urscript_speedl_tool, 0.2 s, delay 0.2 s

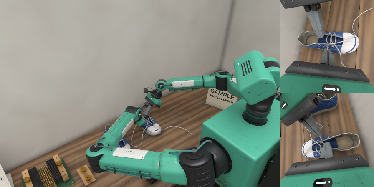R 10 973 1118, -46 83 -31, -56 -1 83, 0. L -22 990 1061, 23 81 55, 53 37 -77, 1. Base. Camera 1073, -2 59 81, 100 3 0

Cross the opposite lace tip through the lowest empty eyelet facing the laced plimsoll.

speedl(in_tool([0.000, 0.000, 0.000, 0.00, 0.00, 0.00]), a=5) # right
rq_move(254) # right
speedl(in_tool([0.006, -0.002, 0.029, -0.02, 0.14, 0.00]), a=5) # left
rq_move(255) # left
set_base([0.000, 0.000, 0.00])
